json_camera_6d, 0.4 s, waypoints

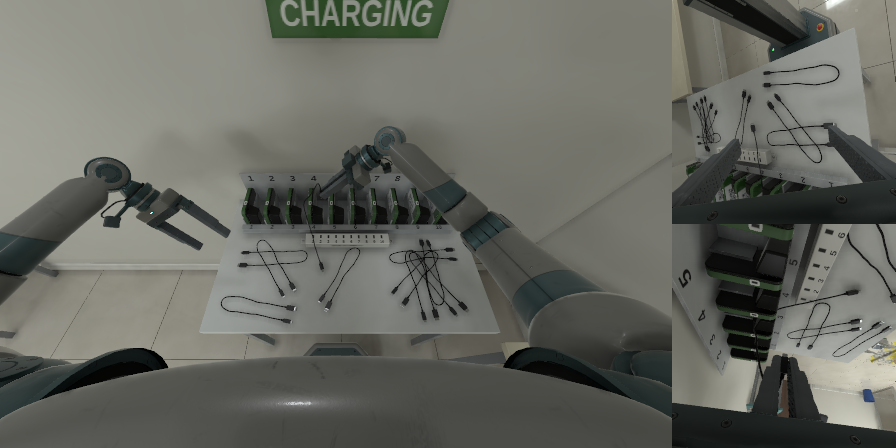R -38 -103 740, -70 45 56, 8 82 -56, 11. L -364 44 655, 55 59 60, -83 30 46, 128. Base. Head 0 56. Camera 803, 0 -56 -83
{"right": {"position": [-0.038, -0.103, 0.740], "rotation": [0.709, 0.350, 0.612, 0.079, 0.823, -0.563], "gripper": 0.011}, "left": {"position": [-0.364, 0.044, 0.655], "rotation": [-0.090, 0.751, -0.654, -0.832, 0.304, 0.464], "gripper": 0.128}, "base": [0.000, 0.000, 0.000], "head": [-0.002, 0.977]}

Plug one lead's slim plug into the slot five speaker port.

{"right": {"position": [-0.009, -0.115, 0.836], "rotation": [0.711, 0.390, 0.586, 0.005, 0.830, -0.558], "gripper": 0.000}, "left": {"position": [-0.364, 0.044, 0.655], "rotation": [-0.090, 0.751, -0.654, -0.832, 0.305, 0.464], "gripper": 0.128}, "base": [0.000, 0.000, 0.000], "head": [-0.001, 0.976]}
